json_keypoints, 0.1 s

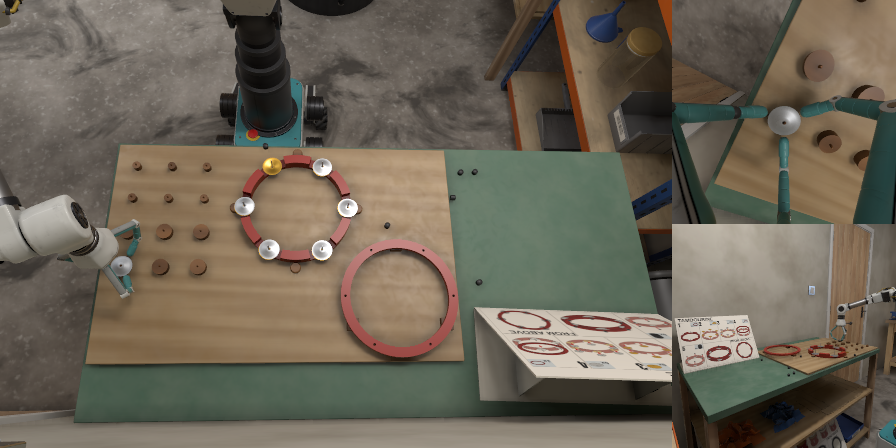R 654 -252 6, 0 0 -100, 0 100 0, 49, tips 0 -31 170, 27 16 170, -27 15 170. Base. Camera 898 151 1020, -33 5 -94, 0 100 6
{"arm": {"points": [653.5, -251.9, 126.1, 653.8, -286.7, 6.1, 653.5, -217.3, 6.1], "thumb": [0.0, -31.3, 170.4], "index": [27.0, 15.5, 170.0], "middle": [-26.9, 15.3, 170.4]}, "base": [0.0, 0.0, 0.000]}

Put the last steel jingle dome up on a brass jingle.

{"arm": {"points": [653.7, -251.8, 122.2, 654.2, -286.5, 2.3, 653.9, -217.3, 2.2], "index": [26.8, 15.3, 170.0], "middle": [-27.1, 15.5, 169.7]}}
